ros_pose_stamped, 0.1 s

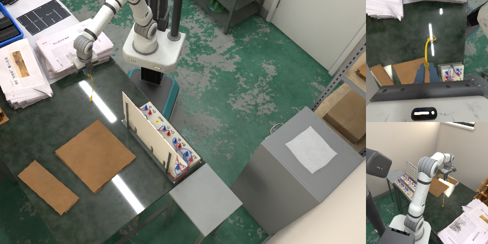R 528 -162 376, -4 -6 -100, -79 61 0, 11. Base. Camera 1522 448 1888, -50 -4 -87, -26 96 10
pose: {position: {x: 0.5284, y: -0.1618, z: 0.3755}, orientation: {x: 0.442, y: -0.897, z: 0.018, w: 0.032}}
gripper: {position: 0.0107}
base: {forward: 0.0000, left: 0.0000, turn_left: 0.000}

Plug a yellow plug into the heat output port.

pose: {position: {x: 0.4949, y: -0.1524, z: 0.3799}, orientation: {x: 0.470, y: -0.870, z: 0.071, w: 0.134}}
gripper: {position: 0.0000}
base: {forward: -0.0002, left: 0.0000, turn_left: 0.000}
